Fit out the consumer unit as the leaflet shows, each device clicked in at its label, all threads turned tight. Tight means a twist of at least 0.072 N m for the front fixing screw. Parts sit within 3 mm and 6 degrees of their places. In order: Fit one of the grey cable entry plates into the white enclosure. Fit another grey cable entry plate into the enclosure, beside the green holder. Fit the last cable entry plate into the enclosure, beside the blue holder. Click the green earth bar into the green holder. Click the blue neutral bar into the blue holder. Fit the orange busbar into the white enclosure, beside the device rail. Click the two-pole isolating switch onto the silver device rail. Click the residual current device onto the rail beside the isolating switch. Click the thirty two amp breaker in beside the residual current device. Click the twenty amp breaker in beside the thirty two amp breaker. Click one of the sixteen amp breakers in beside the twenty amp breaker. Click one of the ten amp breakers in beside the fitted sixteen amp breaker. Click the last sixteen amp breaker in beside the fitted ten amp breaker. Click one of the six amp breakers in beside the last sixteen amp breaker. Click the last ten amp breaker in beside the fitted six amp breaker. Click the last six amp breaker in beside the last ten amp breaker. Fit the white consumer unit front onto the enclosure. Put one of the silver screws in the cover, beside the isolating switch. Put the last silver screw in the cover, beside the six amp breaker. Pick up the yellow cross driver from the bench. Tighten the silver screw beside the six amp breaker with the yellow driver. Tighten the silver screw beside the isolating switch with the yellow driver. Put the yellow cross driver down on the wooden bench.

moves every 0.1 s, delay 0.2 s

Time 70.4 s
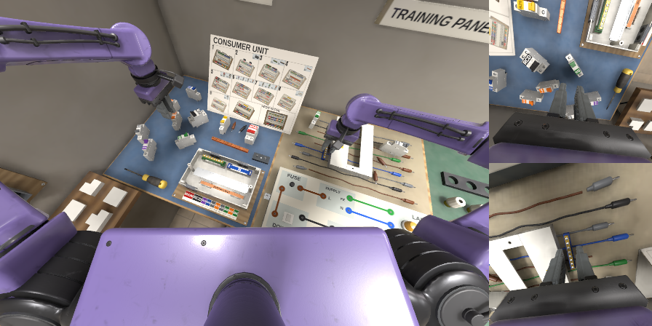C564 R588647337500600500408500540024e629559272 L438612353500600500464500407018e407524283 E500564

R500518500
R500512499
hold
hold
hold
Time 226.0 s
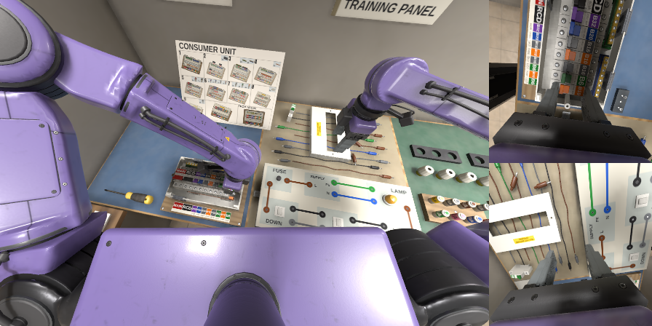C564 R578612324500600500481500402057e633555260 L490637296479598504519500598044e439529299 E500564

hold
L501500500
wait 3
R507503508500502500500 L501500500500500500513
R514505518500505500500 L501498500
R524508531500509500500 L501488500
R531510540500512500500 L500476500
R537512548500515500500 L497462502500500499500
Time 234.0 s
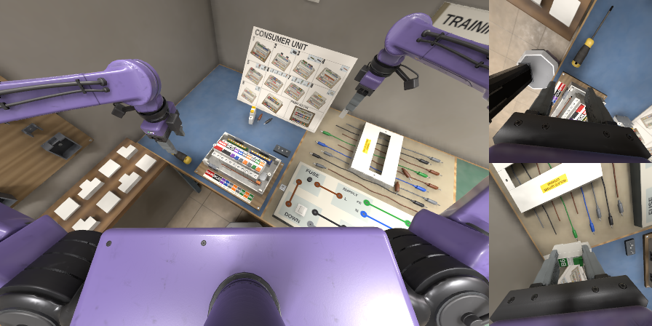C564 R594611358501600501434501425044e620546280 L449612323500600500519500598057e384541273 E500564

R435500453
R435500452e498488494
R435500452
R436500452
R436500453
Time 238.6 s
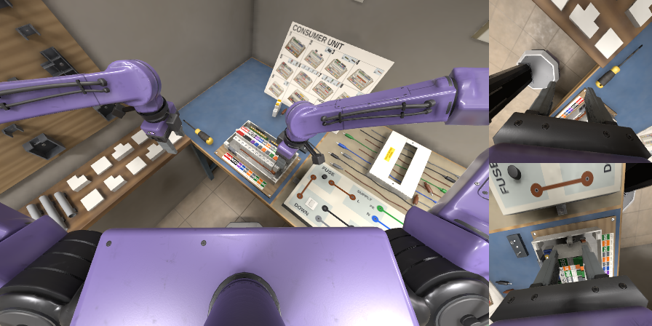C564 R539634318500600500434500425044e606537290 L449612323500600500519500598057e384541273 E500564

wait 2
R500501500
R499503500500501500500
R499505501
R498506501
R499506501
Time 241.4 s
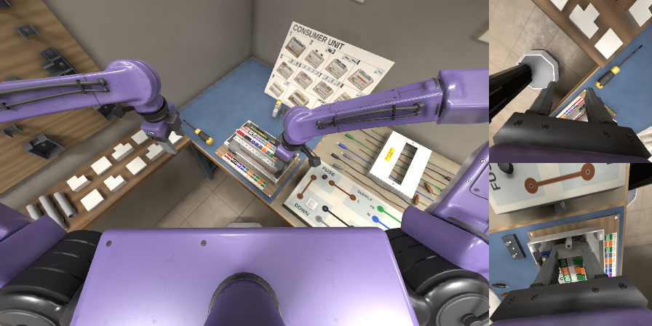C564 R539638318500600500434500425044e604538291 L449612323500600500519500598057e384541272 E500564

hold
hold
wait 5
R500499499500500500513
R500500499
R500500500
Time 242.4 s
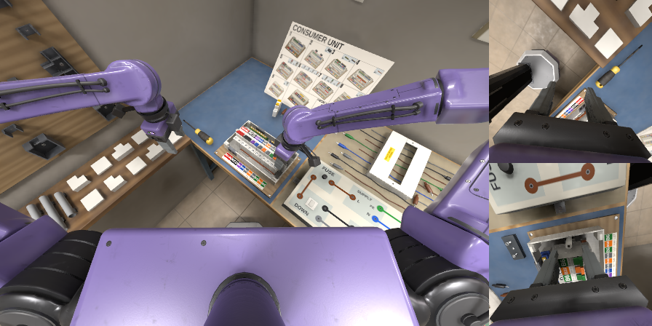C564 R538638319500600500434500425045e604538292 L449612323500600500519500598057e384541272 E500564

R501493500
R501481500
R505466500500498501500
R511456500500496501504e520489474
R527460502500490500500e532499468
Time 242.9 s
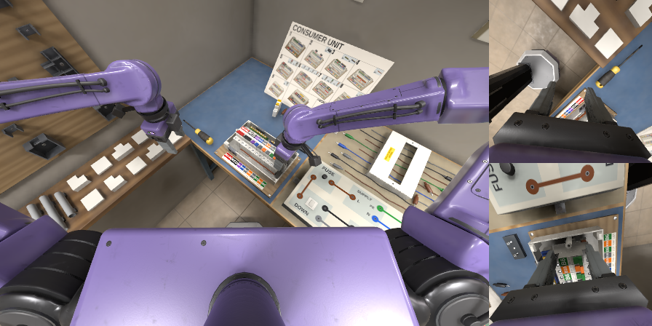C564 R539635319500600500434500425057e605536289 L449612323500600500519500598057e384541272 E500564

R545473505500483500504e543514463
R561489507500477500500e548529460
R569498508499474500503e549538457
R571502508500473499500e544543456
R571502508500472499503e538546456
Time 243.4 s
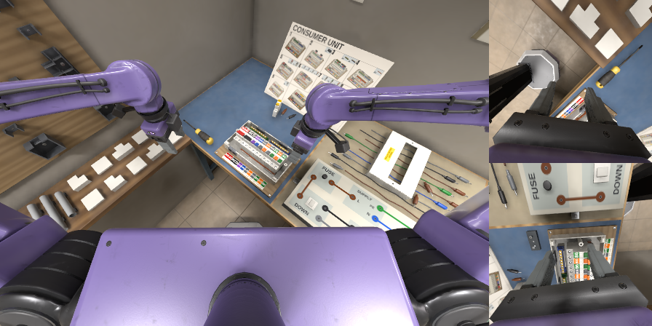C564 R556623321499600501453500412066e622541274 L449612323500600500519500598057e384541273 E500564

R571503508500472499500e531547457
R571502508500472499500e523547461
R572503509500472499500
R572503509500472498505
R572503509500472498500 L500500500
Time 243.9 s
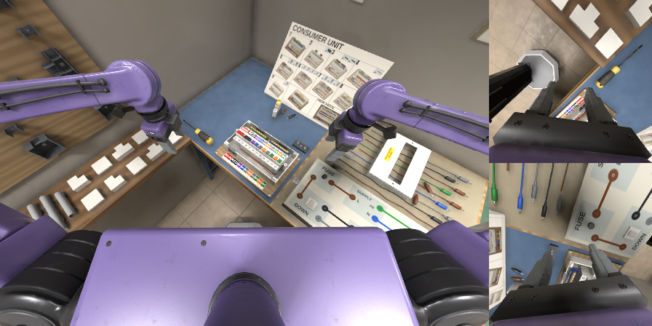C564 R582623324498600500487500401069e635561256 L449612323500600500519500598057e384541273 E500564

R572503508500473498503
R572503508500473499500
R572502508500473499500
R572502508500472499500
R572502509500472499505
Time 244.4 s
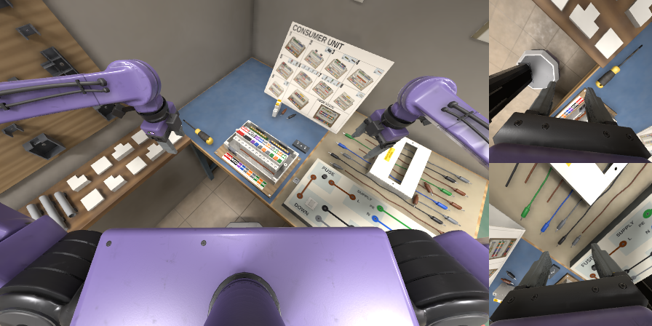C564 R611624327498600500525501403077e637574247 L449612323500600500519500598057e384541273 E500564

R572503509500472499500
R571504509500473499500
R567512508500475498500
R559524507500478498500
R545538505501483498500
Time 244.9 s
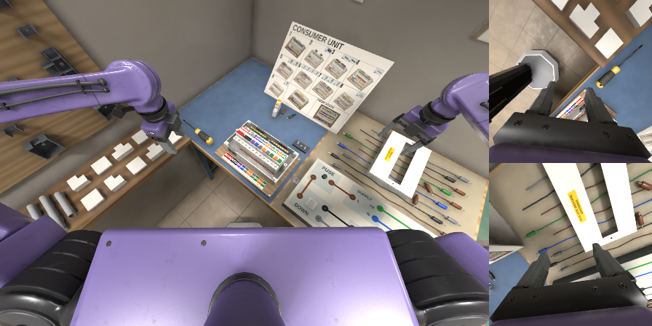C564 R640625331498600500561501420082e637573248 L449612323500600500519500598057e384541273 E500564

R530548503501489499503
R516547501501494499500
R507540500
R503526500
R501514500500500499503
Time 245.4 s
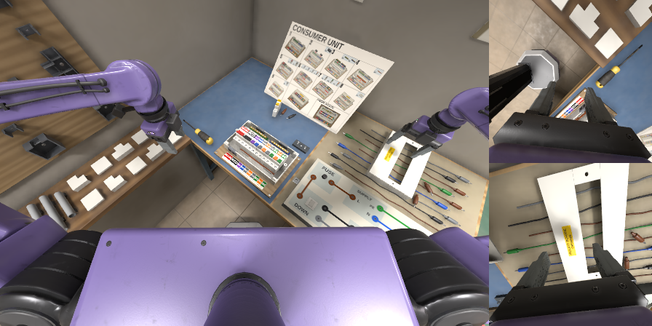C564 R654641332499600500575501434082e636568253 L449612323500600500519500598057e384541273 E500564

R501505500500500499503
hold
hold
R499501501
R498505502
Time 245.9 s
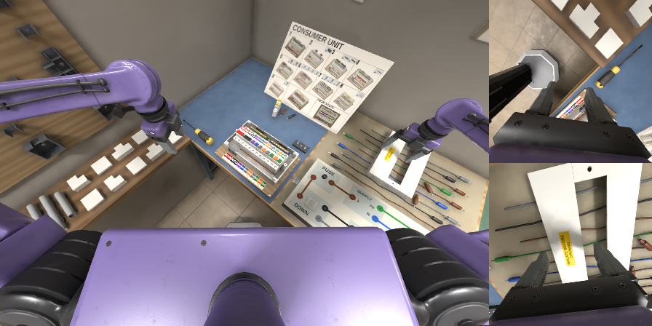C564 R655646332500600500575500434085e636568254 L449612323500600500519500598057e384541273 E500564

R497511503501500500500
R497513502
R498513501
R500508500
R500505500
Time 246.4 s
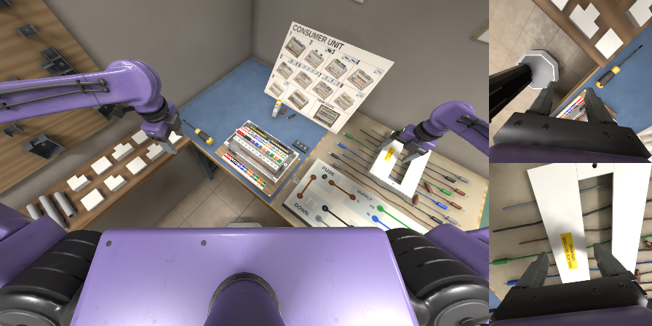C564 R654649333500600500575500434085e636567256 L449612323500600500519500598057e384541273 E500564

hold
hold
hold
R500500500500500500460
R500500500500500500460
R500499500500500500460
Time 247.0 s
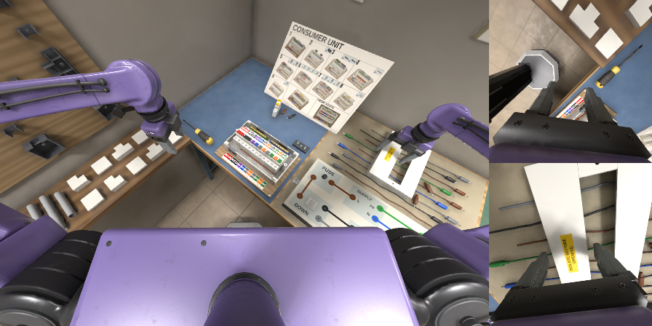C564 R654651333500600500575500434085e636567256 L449612323500600500519500598057e384541273 E500564

R500499500500500500490
R500499500500500500490
R500499500500500500490
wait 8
R500487499
R500473499
R499456500
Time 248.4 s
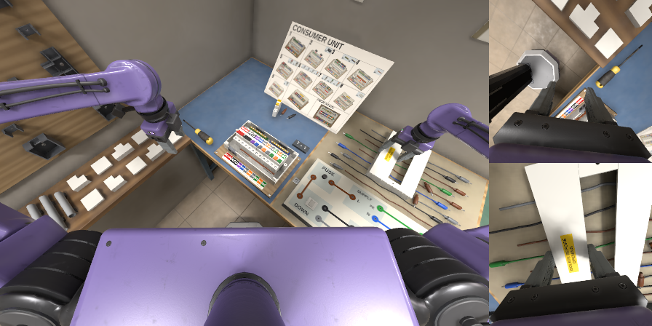C564 R654651333500600501575501434064e636567256 L449612323500600500519500598057e384541273 E500564

R498444499
R493438500500502500500
R485437501500505500500
R468450503500511501500
R451464505500517501500
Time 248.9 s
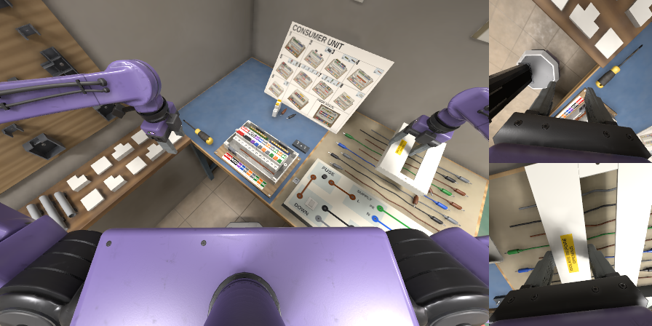C564 R653632333500600501574501433064e637569250 L449612323500600500519500598057e384541273 E500564

R437481506500522502500
R430490506501524502500
R428495506501525502500
R427497506502525502500
R427497506502525501500
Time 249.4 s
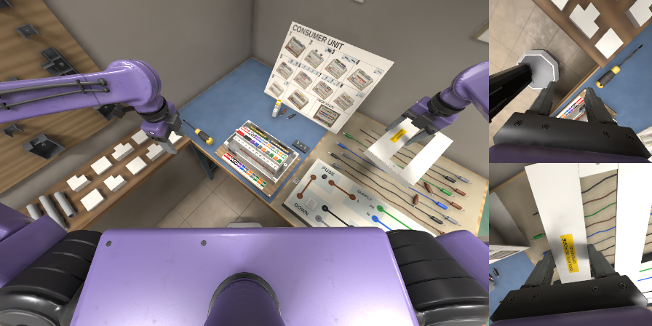C564 R632620336499600503554503416064e637567250 L449612323500600500519500598057e384541273 E500564

R427498506502525501500e492472521
R427498507502525501500e489467525
R427498507502525502500
R427498507502525502500
R427498506502525501500
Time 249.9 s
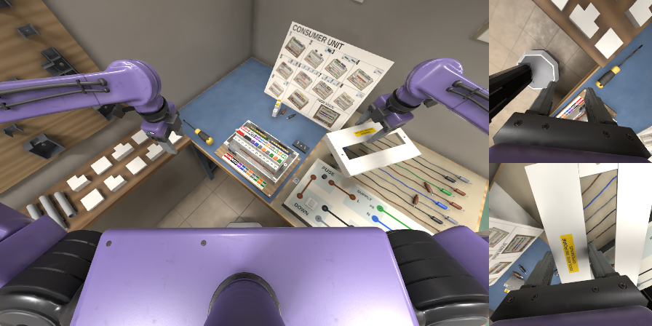C564 R603619339499600506521506402064e633556259 L449612323500600500519500598057e384541273 E500564

R427498506502525501500e468459539
R427498506502524500500e462461541
R427498506502524501500
R427498506502525501500
R427498506502525501500
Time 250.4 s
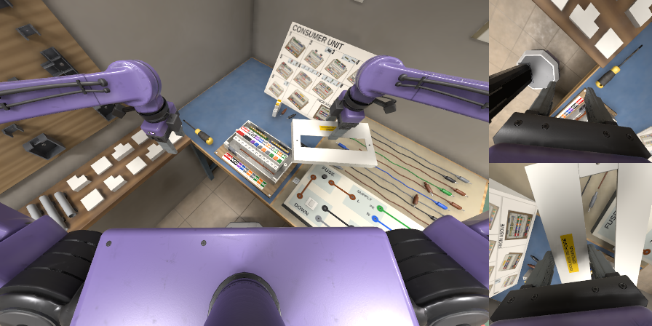C564 R574618342502600510485510402064e620539274 L449612323500600500519500598057e384541273 E500564

R428498505501525500500e439471537
R428498505501525500500e436476534
R430500505502524499500e434482530
R436506504503522499500
R445512502505518498500
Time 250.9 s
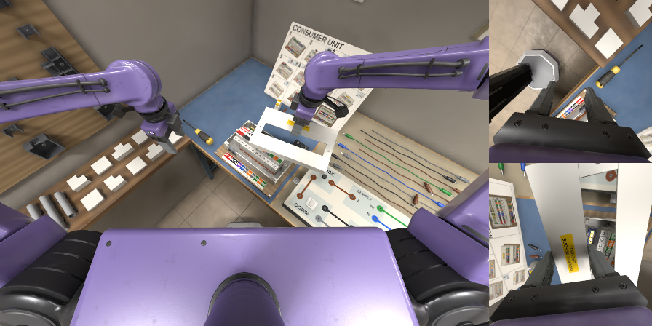C564 R542617345507599511449513415064e596527289 L449613323500600500519500598057e384541273 E500564

R462517500505512497500
R477518499505507497500
R490514499
hold
hold
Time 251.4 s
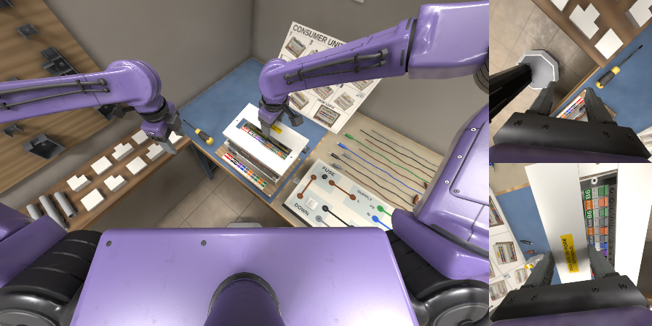C564 R528622345513598515436520426064e577524294 L449613323500600500519500598057e385541273 E500564

hold
hold
hold
hold
hold
hold
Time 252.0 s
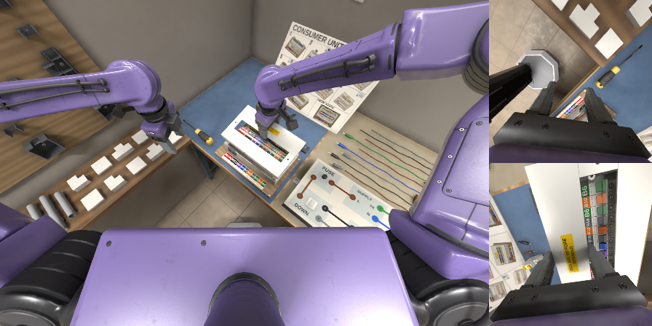C564 R527624345513598516435521427064e576524295 L449612323500600500519500598057e384541273 E500564

hold
R500500499
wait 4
R499501499
R499503499500500499500
R499505499
R499506499
R500506500
R500506500
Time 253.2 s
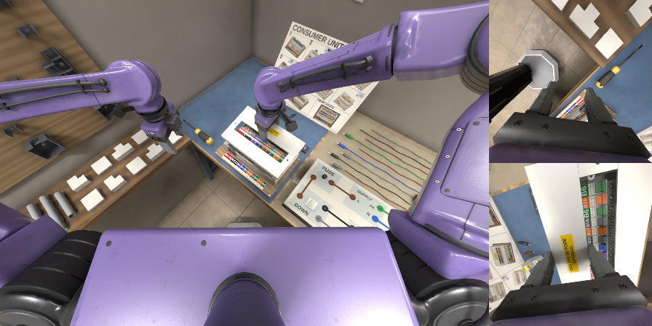C564 R527625345514598516435522427064e575524295 L449612323500600500519500598057e384541273 E500564

R500506500
R500506499
R500506499
R500506499e501505504
R500506500
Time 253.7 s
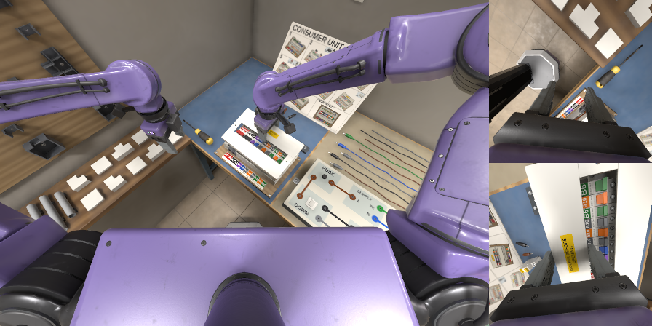C564 R527628345514598516435522427064e574525296 L449612323500600500519500598057e384541273 E500564

R500506500
R500506500
R500506499
R500506499
R500506499
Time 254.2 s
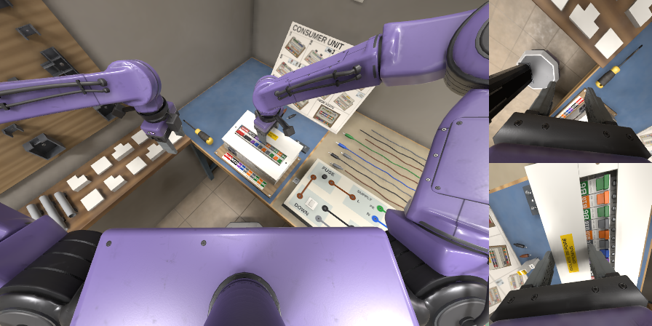C564 R527631345514598516435522427064e574527297 L449613323500600500519500598057e384541273 E500564

hold
R500502500
R500499500
hold
hold
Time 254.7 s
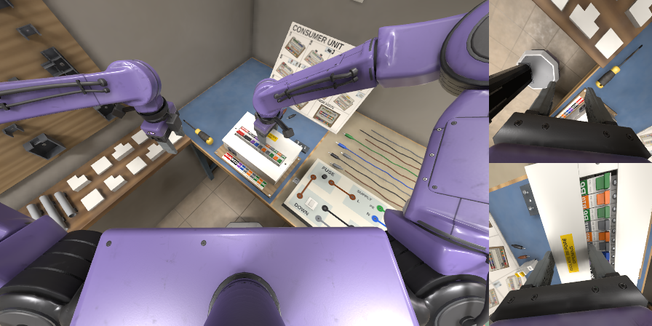C564 R527632345514598516435521427064e574528298 L449613323500600500519500598057e384541273 E500564

hold
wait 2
R500500500500500500510 L507502507501503500500
R500498500500500500508 L515504515502506500504
R498489498 L526506527503510499500
R499478495 L534508536505513499500
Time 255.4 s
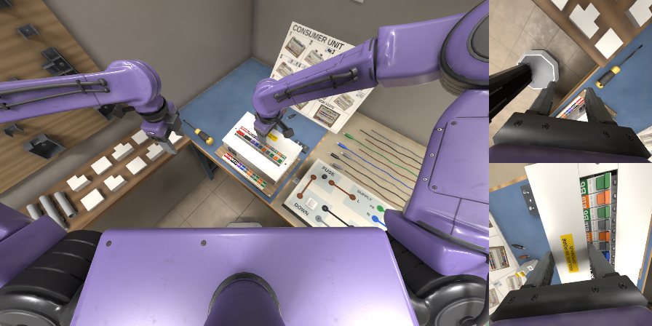C564 R527632345514598516435522427074e574527298 L450613324500600500520500598059e386540275 E500564

R504468486 L541510543506516498500
R513466474499500501500 L546511546506518497505e536506542
R525476458e534478469 L548511548506519497500e537511541
R536489446498500501500e542481465 L549511549507519496503e538515539
R542500438498500501500e544485462 L549512549507519496500e539517536
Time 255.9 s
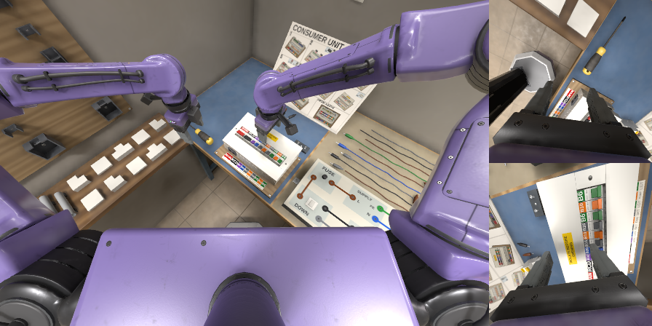C564 R530621338514598516435521427072e580520290 L467617341503600506542493590066e400540290 E500564

R543506436498500501500e544489461 L549515548507518496500e539521533
R539514440498500501500 L544521541506516496500
R534524449498500501500 L537530533505513497500
R522536469 L526538521503508498500
R510542488e493511521 L517542511
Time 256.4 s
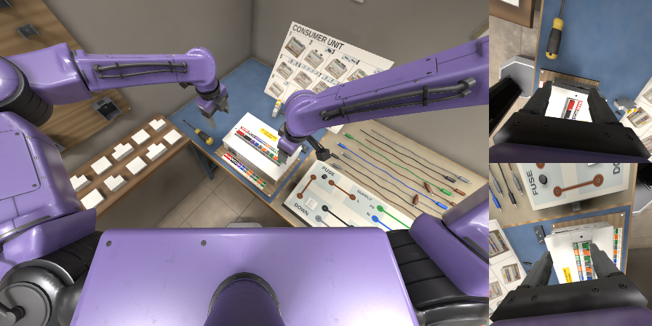C564 R546624314512598515435519426072e595516276 L485624359510599512562484577069e415548304 E500564

R502540501e485513530 L510538504
R499531505 L505530502
R500519503 L503518501
hold
hold
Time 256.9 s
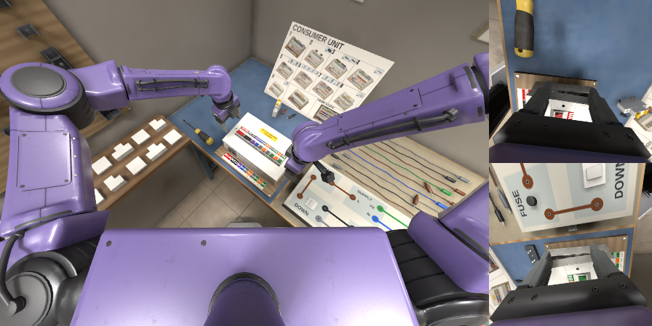C564 R549638311512598513435518426072e592520283 L491638362511599513565483574069e421555308 E500564

hold
hold
L499500500
hold
hold
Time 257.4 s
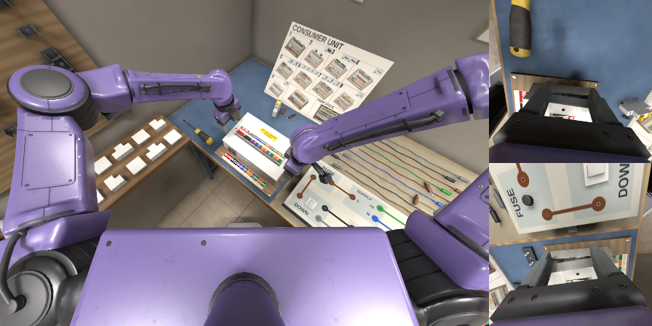C564 R549639312512598513435518426072e592520284 L491639362511598513565482574069e421555308 E500564

hold
L500499499
R498500501 L501500498
R497500502 L502500497
R496500503 L504500497
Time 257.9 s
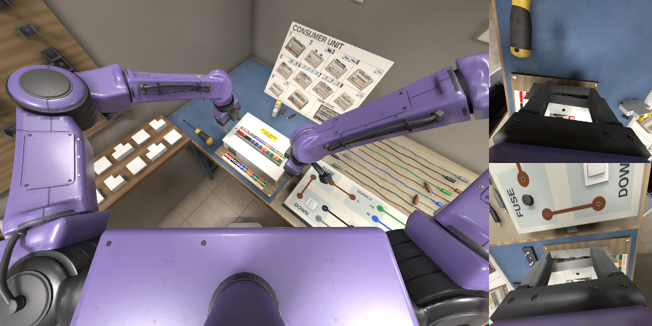C564 R548639312512598514435518426072e592520284 L491639362511598514564482574069e421555308 E500564

R496500503 L504500497
R496500503 L504500497
R496500503 L504500496
R496500504 L505500496
hold
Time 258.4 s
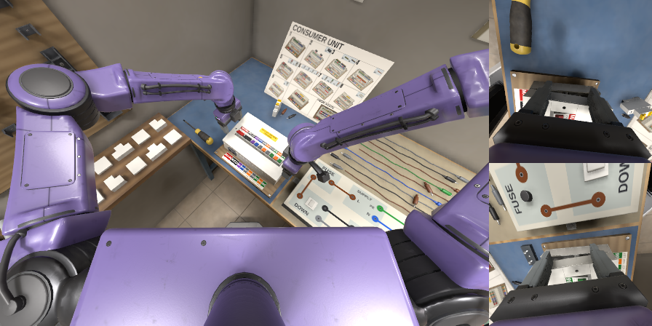C564 R547639313512598513435518426072e590520286 L492639361511598514565482574069e421555308 E500564

L504500496
R497500503
L504499497
R498499503 L504498497
R498497503 L503497497
R498496503 L504496498499501499500
R498496503499500503500 L504496498497501501500
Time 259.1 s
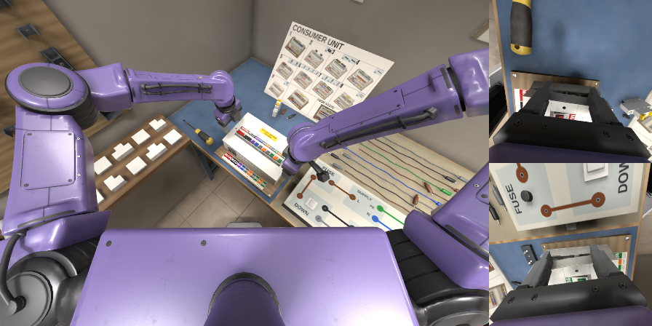C564 R547639313512598513435518426072e590520285 L492638361510598514565482574069e422554308 E500564

R498495503496500505500 L504496498495501503500
R498497503494500507500 L505497498493501505500
R498496503493501507500 L506497499492501506500
R498498503493501508500 L506498499491501506500
R498497504493500507500 L504498497492500505500
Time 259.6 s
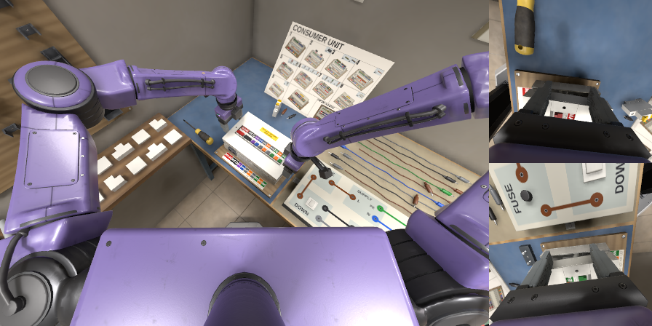C564 R547638313507600507434510425072e596523284 L492637361505600508566491575069e426554309 E500564

R498498503495500506500 L503499497494500503500
hold
L504500497
hold
hold
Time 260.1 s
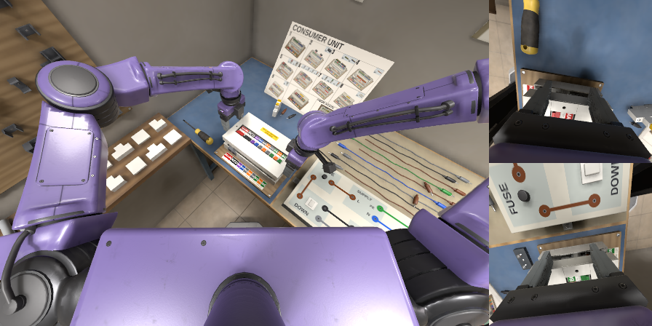C564 R547637313501600500434501425072e602526284 L492637362499600501566500575069e431555310 E500564

hold
R497499503
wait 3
R497499502
L504500496
R497500501
L504501496
R497502502 L504502497499501499500
R497503502 L504504497
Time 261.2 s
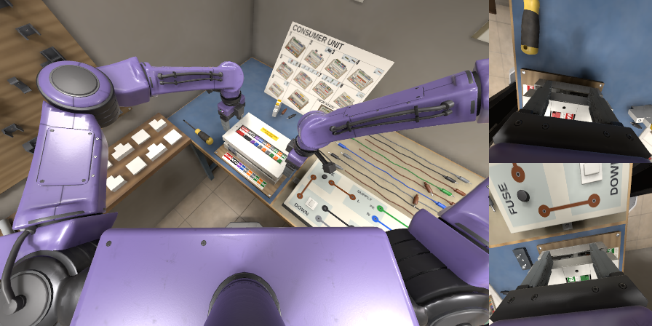C564 R547638313501600500434501425072e601526284 L492637362499600501566500575069e431555310 E500564

R498506502 L504506497
R498507503 L504508497
R498507503 L504508497
R497507503 L504508497
R497506502 L504507497
